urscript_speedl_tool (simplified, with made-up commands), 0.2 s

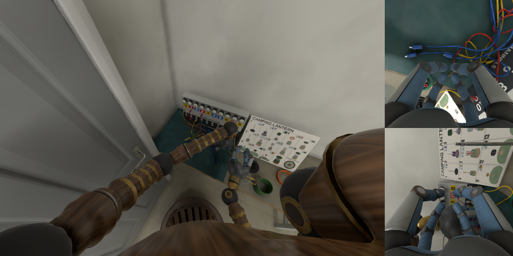R 311 730 347, 44 0 90, -64 71 31, 36, tips 0 -27 179, 27 0 179, 0 28 179, -28 0 179. L 213 873 457, 0 99 13, -74 -9 67, 19, tips 0 19 179, 19 0 178, 0 -19 179, -20 0 179. Base. Head -10 54. Camera 945, 0 81 58, 100 0 0

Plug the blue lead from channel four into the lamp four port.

right: speedl(in_tool([0.000, 0.000, 0.000, 0.00, 0.00, 0.00]), a=5)
right: rq_move(208)
right: set_thumb([0.000, 0.000, 0.000])
right: set_index([0.000, 0.000, 0.000])
right: set_middle([0.000, 0.000, 0.000])
right: set_ring([0.000, 0.000, 0.000])
left: speedl(in_tool([0.021, 0.003, 0.024, 0.00, 0.01, 0.05]), a=5)
left: rq_move(230)
left: set_thumb([0.000, 0.000, 0.000])
left: set_index([0.000, 0.000, 0.000])
left: set_middle([0.000, 0.000, 0.000])
left: set_ring([0.000, 0.000, 0.000])
set_base([0.000, 0.000, 0.00])
set_head([0.00, 0.00])
